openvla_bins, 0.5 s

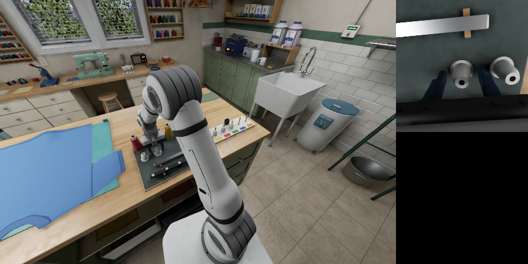R -235 107 760, 0 73 68, -86 34 -37, 55. Base. Camera 1531, 0 -73 -68

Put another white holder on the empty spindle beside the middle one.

129 129 128 128 128 128 106 128 128 128
